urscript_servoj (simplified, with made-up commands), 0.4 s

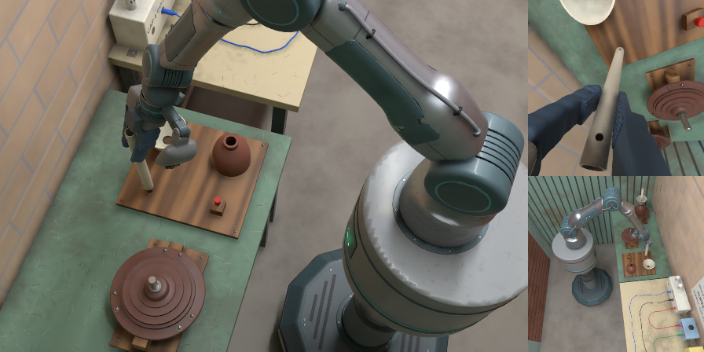R joints 10 47 104 55 25 -108, 629 -24 953, 27 30 -92, -73 68 0, 22. Torso joints 323. Camera 270 490 2063, 8 -43 -90, -97 -24 3
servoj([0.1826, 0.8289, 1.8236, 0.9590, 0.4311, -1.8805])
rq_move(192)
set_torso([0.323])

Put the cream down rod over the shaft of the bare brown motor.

servoj([0.1503, 0.6272, 1.8938, 0.7586, 0.4283, -1.4653])
rq_move(254)
